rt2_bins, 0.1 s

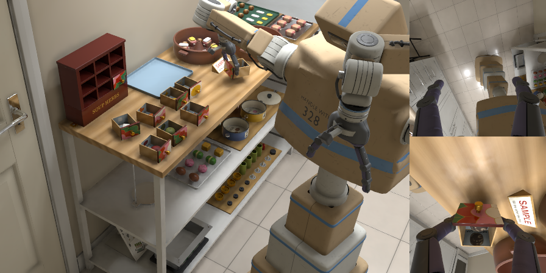R -196 -666 71, -25 7 -97, -30 -95 0, 62, tips 0 -39 146, 0 39 147. L 364 187 418, 0 0 -100, 0 -100 0, 126, tips 0 75 146, 0 -74 147. Base. Camera 1161 578 1158, -55 -56 -62, -73 68 4

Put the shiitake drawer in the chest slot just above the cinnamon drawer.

0 133 127 137 129 130 116 160 128 128 128 128 128 128 128 128 128 128 128 128 0 128 128 128 128 128 128 128 128 128
